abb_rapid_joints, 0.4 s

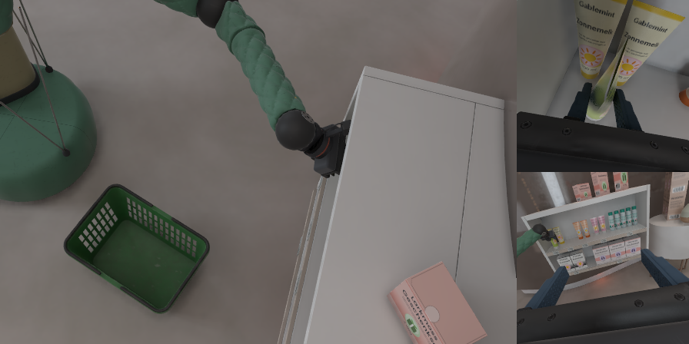R joints 46 68 -37 138 41 -35 -137, 674 -200 1098, 78 62 -11, 62 -78 2, 110. L joints 57 48 -37 75 15 -81 -122, 995 684 927, 51 61 -61, 76 -65 0, 34. Torso joints 551. Camera 1340 109 2193, -32 26 -91, 51 86 6
T_ROB_R: MoveAbsJ [46.5,67.5,-37.4,138.3,40.8,-34.8,-136.9], vmax, fine, tool0;
T_ROB_R: g_MoveTo 110.0;
T_ROB_L: MoveAbsJ [57.2,47.9,-37.3,75.3,15.5,-80.6,-121.6], vmax, fine, tool0;
T_ROB_L: g_MoveTo 33.9;
Set_torso [550.7];

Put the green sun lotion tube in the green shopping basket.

T_ROB_L: MoveAbsJ [57.1,48.3,-37.1,77.0,15.7,-82.0,-121.4], vmax, fine, tool0;
T_ROB_L: g_MoveTo 6.4;
